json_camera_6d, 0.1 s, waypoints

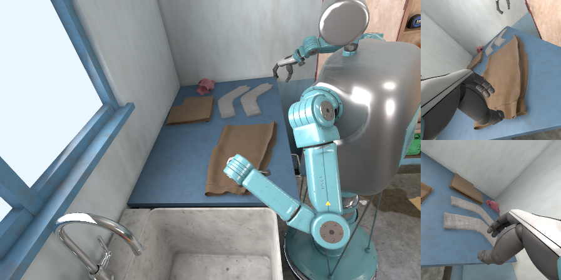R 380 -329 1319, 3 72 70, -80 -41 45, 45, tips 15 17 124, 21 77 125, 4 77 125. L 104 144 933, 14 69 71, 20 68 -70, 45, tips 15 -17 124, 21 -77 126, 4 -77 125. Base. Camera 1634, -17 -78 -61
{"right": {"position": [0.380, -0.329, 1.319], "rotation": [-0.606, 0.569, -0.556, -0.795, -0.405, 0.451], "gripper": 0.045, "thumb": [0.015, 0.017, 0.124], "index": [0.021, 0.077, 0.125], "middle": [0.004, 0.077, 0.125]}, "left": {"position": [0.104, 0.144, 0.933], "rotation": [0.969, -0.244, 0.040, 0.202, 0.684, -0.701], "gripper": 0.045, "thumb": [0.015, -0.017, 0.124], "index": [0.021, -0.077, 0.126], "middle": [0.004, -0.077, 0.125]}, "base": [0.000, 0.000, 0.000]}

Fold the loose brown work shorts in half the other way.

{"right": {"position": [0.379, -0.329, 1.320], "rotation": [-0.607, 0.568, -0.556, -0.794, -0.408, 0.451], "gripper": 0.044, "thumb": [0.015, 0.017, 0.125], "index": [0.021, 0.077, 0.125], "middle": [0.004, 0.076, 0.125]}, "left": {"position": [0.102, 0.136, 0.943], "rotation": [0.974, -0.225, 0.014, 0.169, 0.691, -0.702], "gripper": 0.046, "thumb": [0.015, -0.016, 0.124], "index": [0.021, -0.077, 0.126], "middle": [0.004, -0.077, 0.125]}, "base": [0.000, 0.000, 0.028]}
